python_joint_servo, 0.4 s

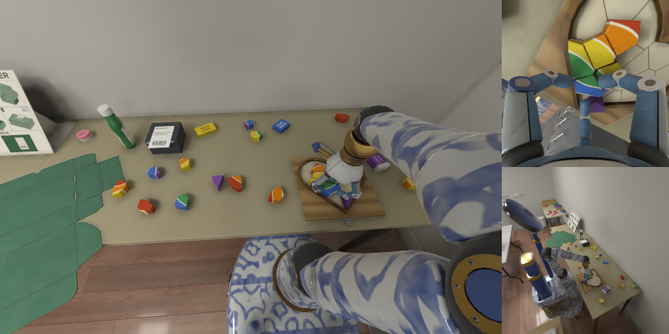R joints -5 -17 -27 134 -8 62 62, 280 -113 39, 0 1 -100, 19 -98 -1, 43, tips 0 -30 133, 26 15 133, -26 15 133. Torso joints 243. Base. Camera 13 146 536, 59 -4 -81, -6 -100 0
arm.servo_j([-0.083, -0.303, -0.470, 2.342, -0.145, 1.075, 1.078])
arm.gripper.move(0.043)
arm.move_thumb(0.000, -0.030, 0.133)
arm.move_index(0.026, 0.015, 0.133)
arm.move_middle(-0.026, 0.015, 0.133)
torso.move(0.243)
base.move(0.000, 0.000, 0.000)

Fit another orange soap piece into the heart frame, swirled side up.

arm.servo_j([-0.090, -0.182, -0.546, 2.129, -0.093, 1.167, 0.916])
arm.gripper.move(0.048)
arm.move_thumb(0.000, -0.032, 0.133)
arm.move_index(0.028, 0.016, 0.132)
arm.move_middle(-0.028, 0.016, 0.132)
